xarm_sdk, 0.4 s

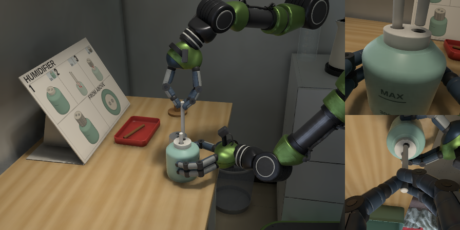R 509 107 207, 7 34 -94, -100 -3 -9, 0, tips 0 -9 144, 12 1 144, -12 9 147. L 508 123 55, 99 -4 -11, -4 -100 0, 82, tips 0 50 145, 12 -49 146, -12 -49 146. Base. Camera 475 941 589, 6 -89 -44, -100 -5 -4
right.set_servo_cartesian([508.7, 106.8, 207.1, -174.8, 19.9, -86.7])
right.set_gripper_position(0)
right.move_thumb(0.0, -8.7, 144.3)
right.move_index(11.5, 1.5, 143.8)
right.move_middle(-11.5, 9.4, 146.7)
left.set_servo_cartesian([508.1, 123.3, 54.7, 179.3, -84.0, -1.5])
left.set_gripper_position(553)
left.move_thumb(0.0, 50.3, 145.0)
left.move_index(11.5, -48.8, 145.5)
left.move_middle(-11.5, -48.9, 145.5)
base.move(0.0, 0.0, 0.0)

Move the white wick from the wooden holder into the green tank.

right.set_servo_cartesian([509.9, 107.7, 200.8, -176.1, 19.7, -87.1])
right.set_gripper_position(2)
right.move_thumb(0.0, -2.2, 141.8)
right.move_index(11.5, 0.6, 142.5)
right.move_middle(-11.5, -2.1, 141.8)
left.set_servo_cartesian([508.1, 123.4, 54.7, 179.8, -83.9, -1.9])
left.set_gripper_position(454)
left.move_thumb(0.0, 23.2, 142.9)
left.move_index(11.5, -27.5, 143.3)
left.move_middle(-11.5, -27.6, 143.4)
base.move(0.1, -0.1, 0.0)
